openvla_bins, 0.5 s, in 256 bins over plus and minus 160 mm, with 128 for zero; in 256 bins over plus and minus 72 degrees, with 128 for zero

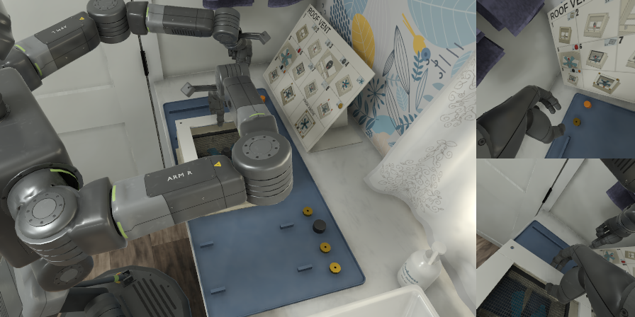R -56 -117 1044, -2 68 73, -25 -71 66, 29, tips 15 24 124, 24 68 125, 7 68 125, -10 43 56, -22 42 51. L 13 -285 1175, -2 68 74, -31 70 -64, 28, tips 15 -25 124, 24 -68 125, 6 -68 125, -10 -40 66, -22 -39 59. Base. Camera 822, 2 -68 -74

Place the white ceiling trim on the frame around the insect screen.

128 131 132 128 129 128 39 128 128 128 128 128 128 128 128 128 128 128 128 128 128 128 128 128 128 128 128 128 75 128 128 128 128 128 128 128 128 128 128 128 128 128 128 128 128 128 128
